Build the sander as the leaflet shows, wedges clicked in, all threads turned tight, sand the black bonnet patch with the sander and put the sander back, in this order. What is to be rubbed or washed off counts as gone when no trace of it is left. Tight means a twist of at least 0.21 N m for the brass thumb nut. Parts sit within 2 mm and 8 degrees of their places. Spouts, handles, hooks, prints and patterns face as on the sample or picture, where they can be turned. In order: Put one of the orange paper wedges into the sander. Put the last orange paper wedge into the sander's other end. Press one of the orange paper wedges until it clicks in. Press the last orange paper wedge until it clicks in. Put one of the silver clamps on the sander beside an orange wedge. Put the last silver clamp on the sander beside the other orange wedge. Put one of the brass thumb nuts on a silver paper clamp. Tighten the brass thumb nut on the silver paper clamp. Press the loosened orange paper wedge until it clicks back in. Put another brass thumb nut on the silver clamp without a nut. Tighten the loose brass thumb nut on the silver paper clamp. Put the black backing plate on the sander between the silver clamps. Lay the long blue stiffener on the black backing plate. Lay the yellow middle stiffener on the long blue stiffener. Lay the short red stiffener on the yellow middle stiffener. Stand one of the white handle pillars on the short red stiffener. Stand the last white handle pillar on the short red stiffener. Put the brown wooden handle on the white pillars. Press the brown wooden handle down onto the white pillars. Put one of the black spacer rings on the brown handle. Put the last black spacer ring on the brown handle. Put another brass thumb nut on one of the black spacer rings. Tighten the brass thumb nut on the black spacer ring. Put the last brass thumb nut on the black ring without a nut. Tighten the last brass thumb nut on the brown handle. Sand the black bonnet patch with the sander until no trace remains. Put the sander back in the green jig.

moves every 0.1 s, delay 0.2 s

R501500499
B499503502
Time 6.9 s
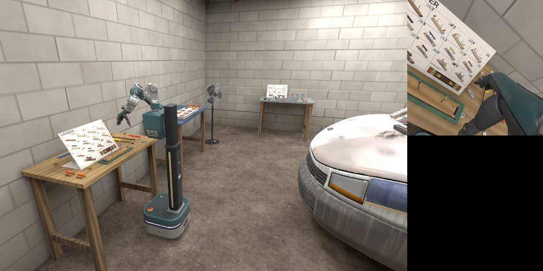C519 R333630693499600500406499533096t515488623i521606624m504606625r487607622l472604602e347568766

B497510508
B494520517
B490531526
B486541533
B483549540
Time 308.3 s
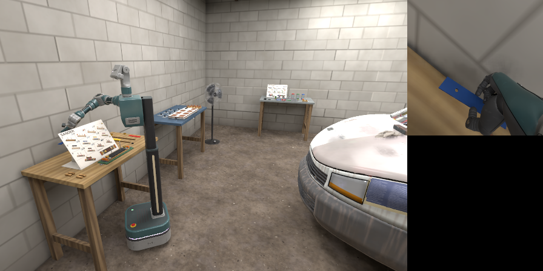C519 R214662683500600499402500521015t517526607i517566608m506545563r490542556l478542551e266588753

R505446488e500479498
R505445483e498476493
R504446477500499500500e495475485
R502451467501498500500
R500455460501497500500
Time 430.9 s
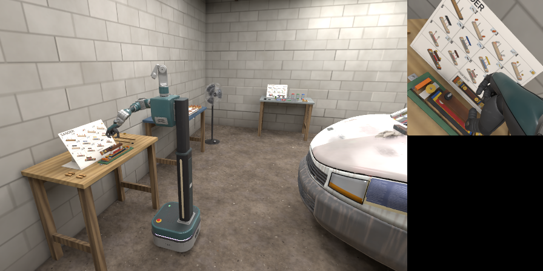C519 R317654675500600500400500509018t517524607i517570608m506544574r490540566l479539559e361598754

R509500539500480500500
R509500539500480500500
R508500538500480500500
R508501538500480500500
R509504538500480500500e537489528
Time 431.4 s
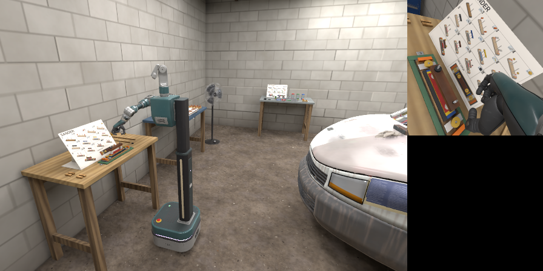C519 R321654695500600500403500474018t517524607i517570608m506544574r490540566l479539559e378594777

R509508538500480500500e534488523
R508511537500480500500
R507516535499479500500
R507520533499479500500
R507523531500480501500
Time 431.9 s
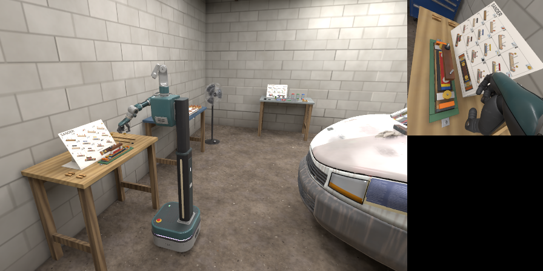C519 R325657715500600500418500443018t517524607i517570608m506544574r490540566l479539559e395589791

R507525529500480501500
R507526529500479501500
R507527528500479500500
R506528525500480500500
R505530520500481501500
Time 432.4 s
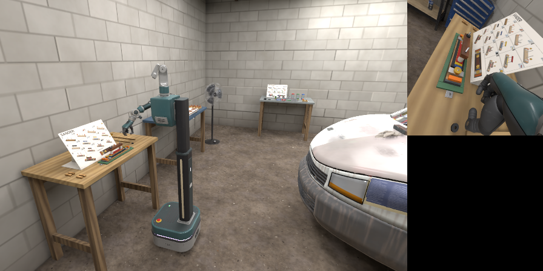C519 R328669731500600499442499418018t517524607i517570608m506544574r490540566l479539559e404593795

R504529513501484501500
R502525506501489501500e492514494
R501516501501494500500e494507496
R501507499500497500500e496503498
hold
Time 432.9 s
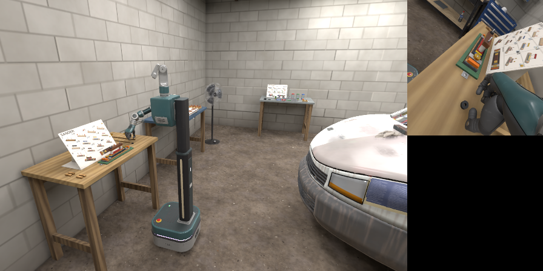C519 R330683741500600499468499405018t517524607i517570608m506544574r490540566l479539559e404603793

hold
hold
R501504498
R501508498501500500500
R501511498
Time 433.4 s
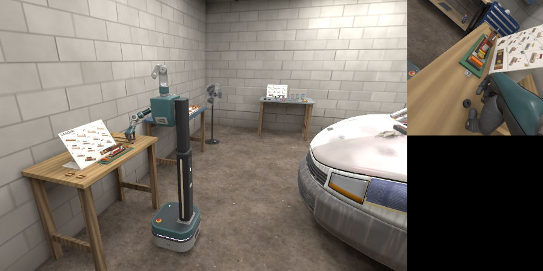C519 R330685741500600499470499405018t517524607i517570608m506544574r490540566l479539559e403603793

R501510498
R501511499
R501510499
R500510499
R500508498
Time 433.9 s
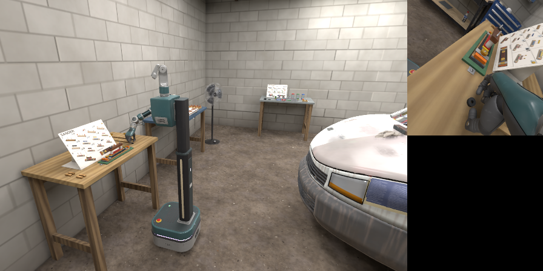C519 R330691741500600500470500404018t517524607i517570608m506544574r490540566l479539559e402606792

R501505499
hold
R501500499
hold
hold
hold
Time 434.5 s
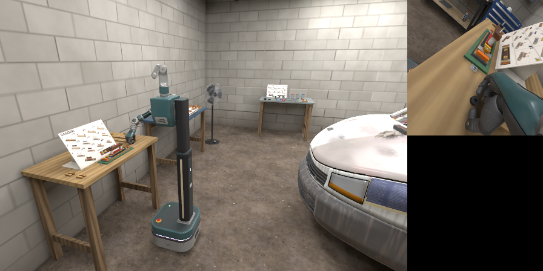C519 R330694741500600500470500404018t517524607i517570607m506544574r490540566l479539559e402608791

R500501499
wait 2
R501501499t500503500i500498501
Rt501505500i501496501
Ri501495500
Ri500495500
Rt500502500i500495500
Ri500496500
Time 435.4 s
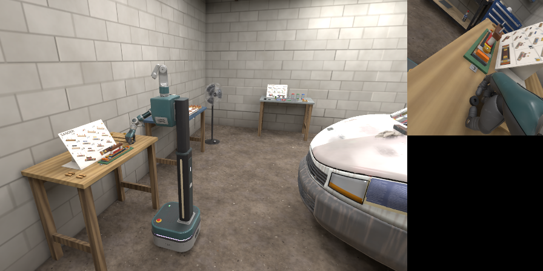C519 R330694740500600500470500404012t517527606i518566607m506544574r490540566l479539559e402608791

Rt500502500i500496500
R501501498t500503500i500496500
Rt500501500i500500501
Rt500501499i500499499m500500499r500500499
Rt501504498i501497498m500500497r500500497l500500497
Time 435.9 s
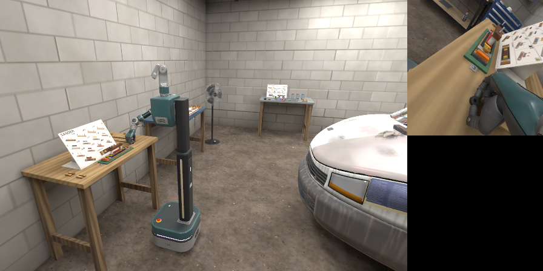C519 R330694740500600500470500405007t517530606i518561607m506543574r490540566l479539559e402608791

hold
Ri501496499m500500497r500500497
Rt500503499m500500497r500500497l501501498
Rm500500497r500500497l501501498
Rm500500497r500500497l501501498
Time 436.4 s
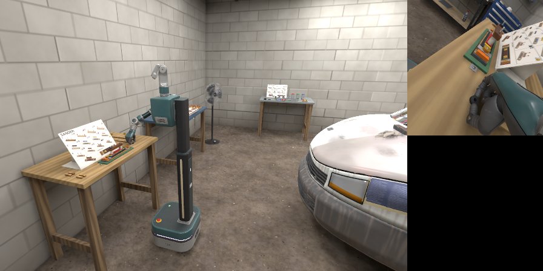C519 R330694740500600500470500405006t518532606i519561607m506544570r490540563l479540556e402608791

Ri500495499m500500497r500500497l500500498
hold
R501495499500499500500m500500497r500501498l500500498
R501484499500497500500
R500469497500492500500e498485503
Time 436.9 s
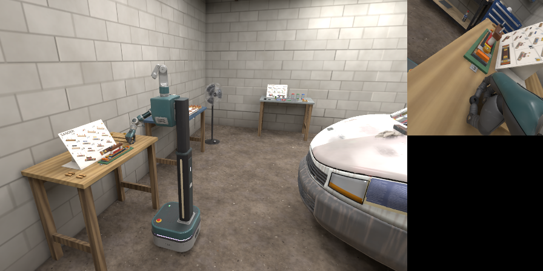C519 R330694740500600500470500404005t518532606i518561607m506544566r490540559l479540553e402608791

R500457493501487500500i501495497m500501499r499501499l500501499e494480502
R499452487501482500500e489480499
R498452479500480500500e483483495
R496454472500479500500i501495498r500502499
R496455468500479499500
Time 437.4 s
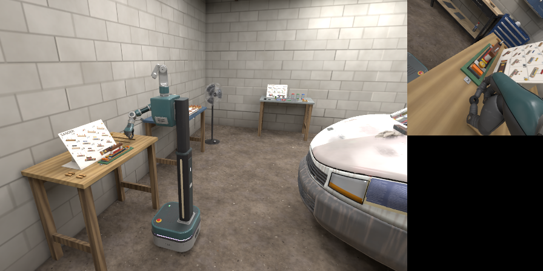C519 R330676737500600501490501401006t518532606i518561608m506545563r490541557l478541551e400601792

R495459465500480500500
R495466461500480500500e468489480
R494476455500480500500e463490474
R493487450500480499500
R493495446500480499500
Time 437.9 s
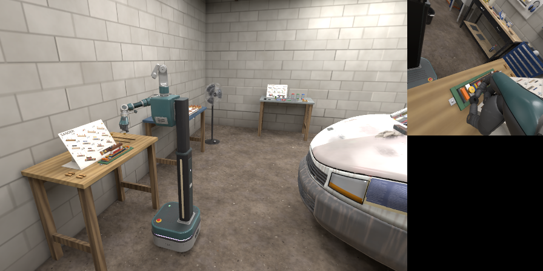C519 R327656721499600500525500403006t518532606i518561608m506545563r490543556l478542551e388594785

R493499446500480500500
R493501447500480500500e464503455
R493504450499481500500e468503454
R495508460499484501500
R498515476500490501500
